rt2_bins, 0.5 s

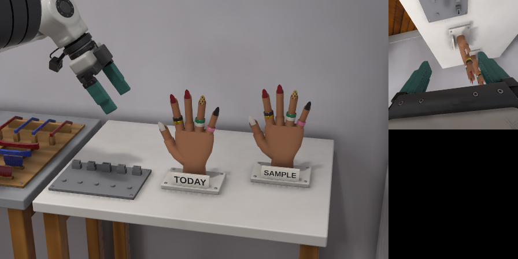R 839 58 216, 12 -53 -84, 99 11 7, 94. Base. Camera -385 -508 711, 88 27 -39, 30 -95 0

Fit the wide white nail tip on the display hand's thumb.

1 128 128 128 128 128 128 0 128 128 128
